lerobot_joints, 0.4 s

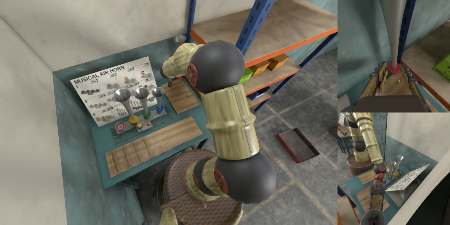R joints 4 -5 53 89 -88 25 108, 679 -164 118, 57 -47 -67, -58 -81 6, 43. Torso joints 108. Camera 38 165 783, 47 -20 -86, -39 -92 0
{"j1.pos": 4.2, "j2.pos": -5.2, "j3.pos": 53.4, "j4.pos": 88.5, "j5.pos": -87.7, "j6.pos": 25.1, "j7.pos": 107.7, "grip.pos": 32, "t1.pos": 107.7}

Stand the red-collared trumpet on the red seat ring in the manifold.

{"j1.pos": 6.5, "j2.pos": -0.7, "j3.pos": 51.5, "j4.pos": 85.4, "j5.pos": -86.3, "j6.pos": 22.9, "j7.pos": 105.1, "grip.pos": 32, "t1.pos": 107.7}
